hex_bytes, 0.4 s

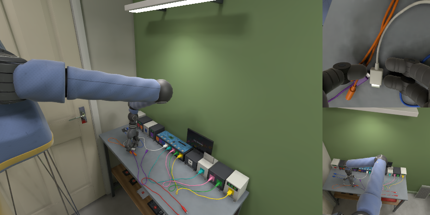R -219 808 1001, -7 98 -19, 34 20 92, 26, tips 0 -26 158, 15 23 159, -15 23 159. Base. Camera 814, 1 41 91, 100 -1 0

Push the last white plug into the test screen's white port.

80180480B800800800E938008398018007B68058007C5802800800800
